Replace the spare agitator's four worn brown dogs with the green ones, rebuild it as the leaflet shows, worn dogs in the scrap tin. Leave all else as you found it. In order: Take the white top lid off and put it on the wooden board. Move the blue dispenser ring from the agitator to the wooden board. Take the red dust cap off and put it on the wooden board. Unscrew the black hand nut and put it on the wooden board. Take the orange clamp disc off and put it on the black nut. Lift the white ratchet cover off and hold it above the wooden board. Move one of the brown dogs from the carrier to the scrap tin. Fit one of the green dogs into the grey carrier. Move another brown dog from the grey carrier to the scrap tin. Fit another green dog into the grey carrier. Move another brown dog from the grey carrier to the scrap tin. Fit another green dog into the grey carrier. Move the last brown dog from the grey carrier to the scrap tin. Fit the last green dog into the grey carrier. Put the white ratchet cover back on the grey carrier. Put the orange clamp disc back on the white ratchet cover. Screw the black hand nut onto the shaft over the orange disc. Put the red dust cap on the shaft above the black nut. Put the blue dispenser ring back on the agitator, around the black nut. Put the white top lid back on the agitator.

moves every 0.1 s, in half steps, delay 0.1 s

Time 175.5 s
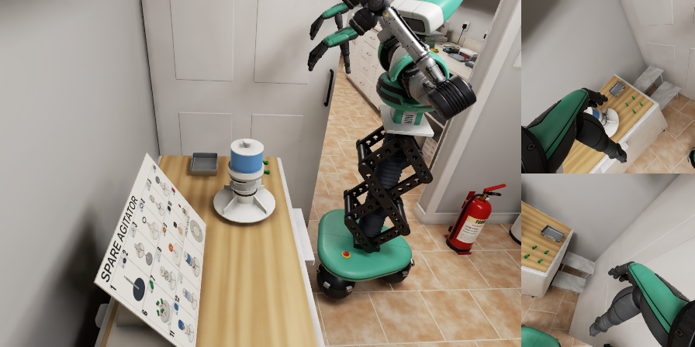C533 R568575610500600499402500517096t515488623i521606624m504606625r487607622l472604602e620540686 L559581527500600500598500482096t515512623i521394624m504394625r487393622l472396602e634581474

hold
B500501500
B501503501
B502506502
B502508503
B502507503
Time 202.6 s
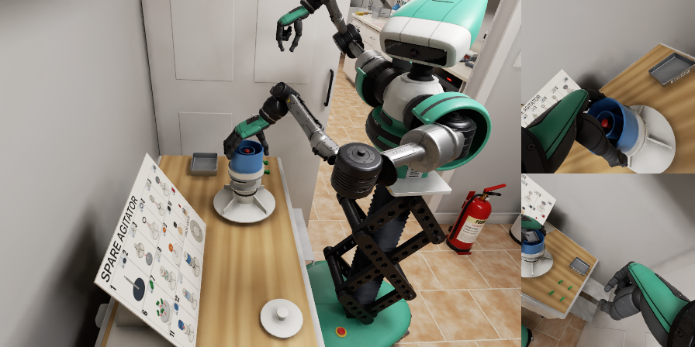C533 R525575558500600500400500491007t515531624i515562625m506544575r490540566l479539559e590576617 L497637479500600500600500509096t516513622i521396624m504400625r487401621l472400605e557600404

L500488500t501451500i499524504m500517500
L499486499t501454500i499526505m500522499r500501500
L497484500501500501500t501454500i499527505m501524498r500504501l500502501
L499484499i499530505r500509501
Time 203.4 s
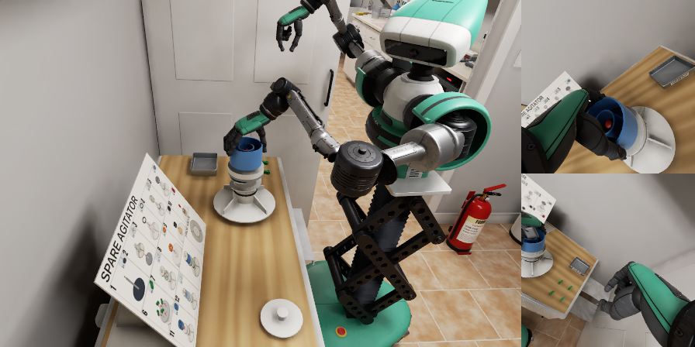C533 R525575558500600500400500491007t515531624i515562625m506544575r490540566l479539559e590576617 L497633479500600500600500509096t516509623i522393624m503399626r487402622l472403606e557598404

L500474500
L501462501e497478503
L503452500e497472503
L501448499t500452500i498533505r502506501
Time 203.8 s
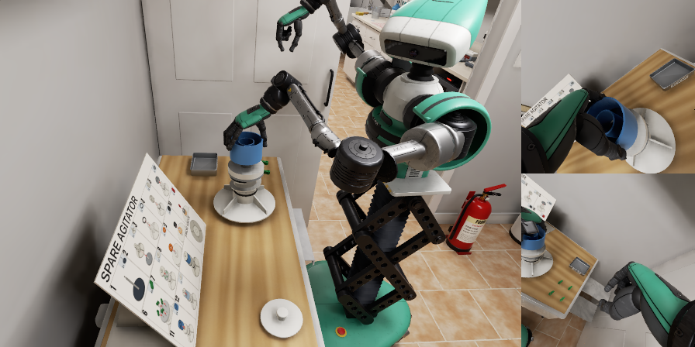C533 R525575558500600500400500491007t515531624i515562625m506544575r490540566l479539559e590576617 L497626479500600500600500509096t516509623i522393624m503399626r487402622l472403606e557595404

L500452500
L500460500
L500476500
hold
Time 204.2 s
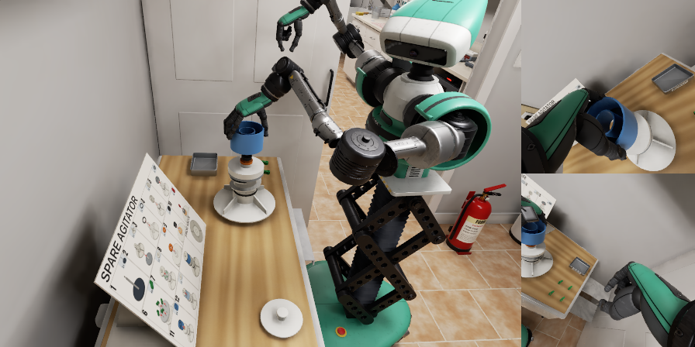C533 R525575558500600500400500491007t515531624i515562625m506544575r490540566l479539559e590576617 L497619479500600500600500509096t516509623i522394624m503399626r487402622l472403606e556591405

hold
L505500474t499456501i498528505m502522499r501506501
L511500444t499462502i498525505m502521499r501505501
L515500413t498466503i498523505m501519499r501504500
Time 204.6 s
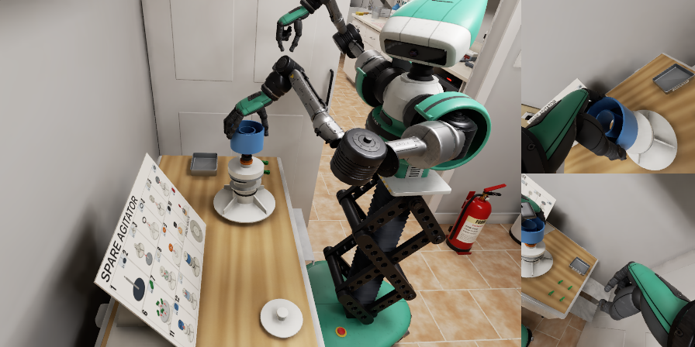C533 R525575559500600499400500491007t515531624i515562625m506544575r490540566l479539559e590576617 L498619474500600500600500510096t515509623i522394624m504399626r487402622l472403606e559592401

L518498396t498469503i497522505r501503500e555504423
L519498386t498471503i497521505m501518499e568504416
L520502385t499472504m501517500e574504421
L520514388t499473504i498521505e578510428
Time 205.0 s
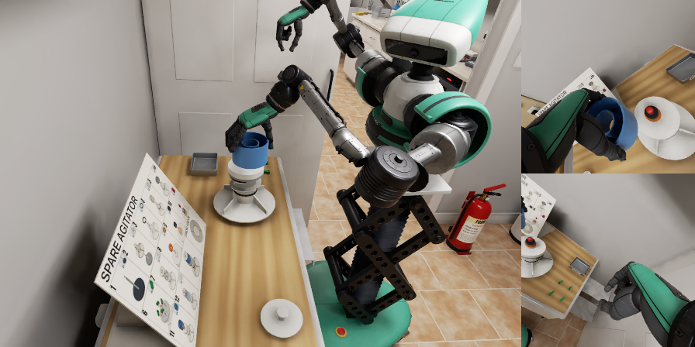C533 R525575558500600500400500491007t515531624i515562625m506544575r490540566l479539559e590576617 L501619453500600500600500509096t515510623i521392623m504399626r488402622l472403606e571594385

L518520390t499474504
L516538395t500473504i498522505m501515499
L518552399i498520505
L517564409
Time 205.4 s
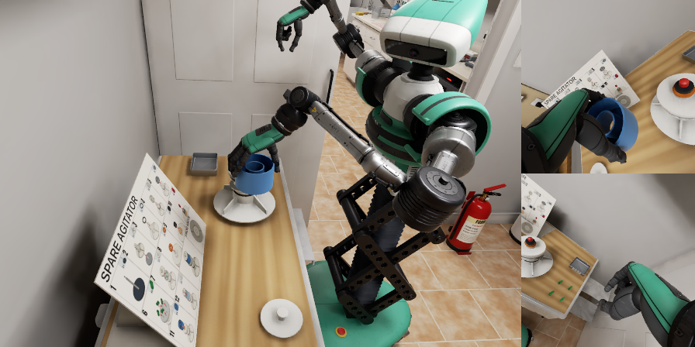C533 R525575558500600500400500491007t515531624i515562625m506544575r490540566l479539559e590576617 L504626432500600501600500509096t515512622i521394624m504400626r488403622l472403606e588596374

L514576417499500499500t500474505i498519505r500502500
L512586429
L511592436
L511596439i498519505m502511500
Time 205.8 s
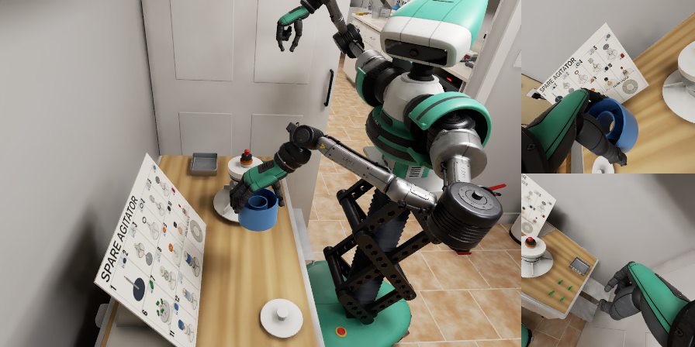C533 R525575558500600500400500491007t515531624i515562625m506544575r490540566l479539559e590576617 L507643417500600500600500509096t514517621i521394624m504402626r487404622l472403606e601599369

L511596439t501471506i498518504
L511596442
L510594449
L507586463
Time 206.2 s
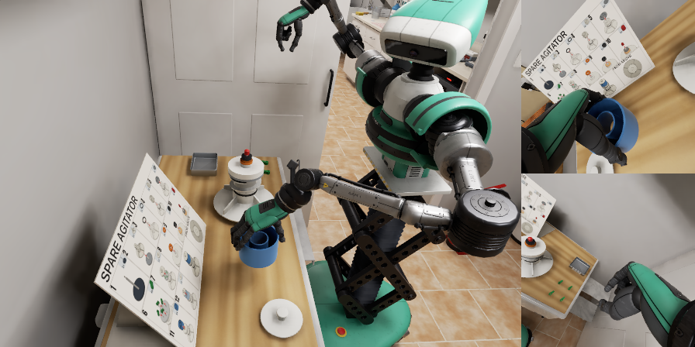C533 R525575558500600500400500491007t515531624i515562625m506544575r490540566l479539559e590576617 L509662405500600501600499509096t514515622i521396625m504401626r487403622l472403606e608601367

L504574481499500501500
L503558494t502472506m501512500
L501546499e493504502
L500532500
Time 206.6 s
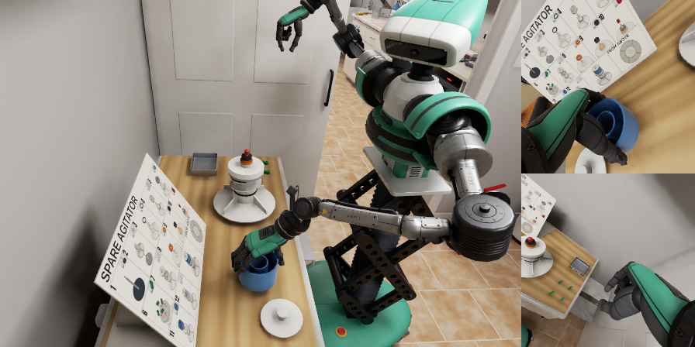C533 R525575558500600500400500491007t515531624i515562625m506544575r490540566l479539559e590576617 L509675403500600500600500509096t516515622i520396625m504401626r487403622l472403606e607603367

L500522500
L501512501
hold
hold
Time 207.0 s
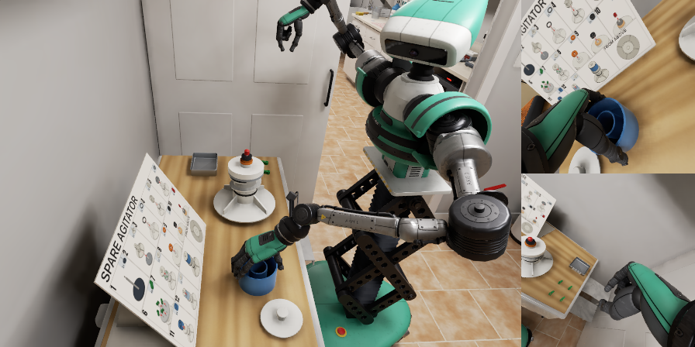C533 R525575559500600500400500491007t515531624i515562625m506544575r490540566l479539559e590576617 L509678403499600500600501509096t516516622i520396624m504401626r487403622l472403606e607604368

hold
Lt499479505i499512503m501509500
Lt500493502i500504501m500503500r500501500
L500502500t500501500i500499500m500499500r500499500
L500500500t500501499i500499500m500499500r500498500l500499499
L500496500t500501499i500499500m500498500r500497500l500498499
L501490499t500501499i499500500m500498500r500497500l500497499
L501476499t500505496i500496497m500492498r500493500l500494497
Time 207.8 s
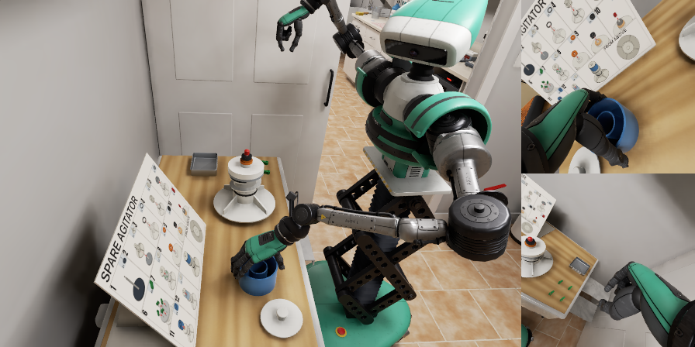C533 R525575558500600500400500491007t515531624i515562625m506544575r490540566l479539559e590576617 L509677403500600500600500509096t516518620i521392623m504399626r487400622l472401605e607603368

L500460500t497507496i500490494m500487495r500485495l500490494
L500446500t499504498m500488495r500485495
L501444501t502500500l500493495
L501460501m500497498r500496498l500495496
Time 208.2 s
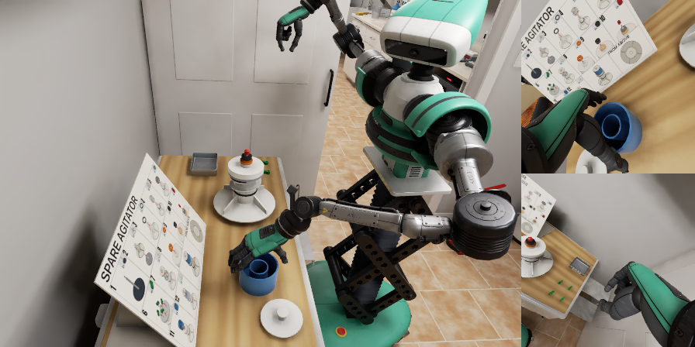C533 R525575558500600500400500491007t515531624i515562625m506544575r490540566l479539559e590576617 L509670403500600500600500510096t515524617i520387621m504386621r487386617l472392600e609601367

Lt503498501i501496497l500496497
Lt501499500l499496497
Lt499499500l499496497
Lt497499500
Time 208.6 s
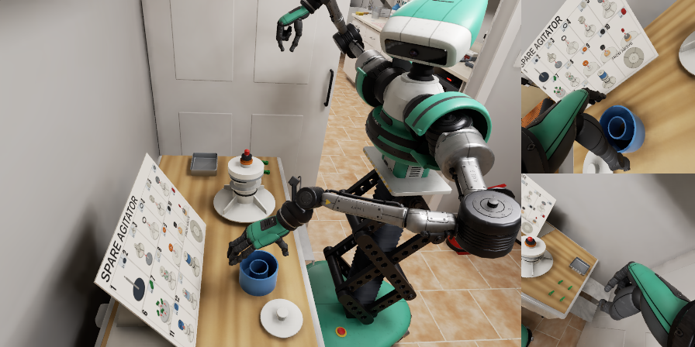C533 R525575558500600500400500491007t515531624i515562625m506544575r490540566l479539559e590576617 L509666403500600500600500509096t518522618i521386621m504385620r487384616l472389598e609600367

hold
Lt498498502i501500500m501501501r500509503l499500500
Lt499495504i502504502m502504503r500536502l501521509
Lt500492504i502507503m502507504r501566479l505556503
Lt500492503i502506502m502508504r502565456l507570475
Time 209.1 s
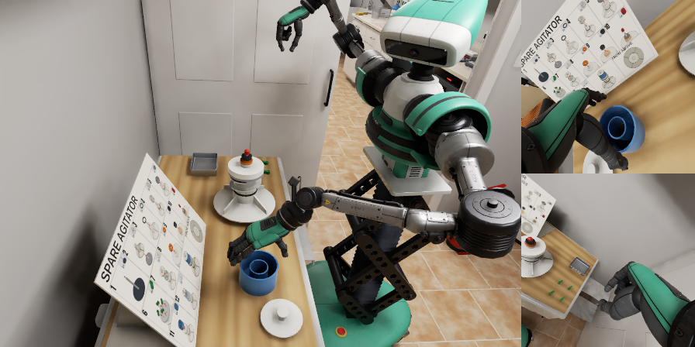C533 R525575558500600500400500491007t515531624i515562625m506544575r490540566l479539559e590576617 L510666403500600500600500509096t515519620i522389622m505387622r487407620l473400604e609600367

Lr503538450l505550454
Lt500498501r502512468l503519462
Ll500501482
Lr500500496l501500498
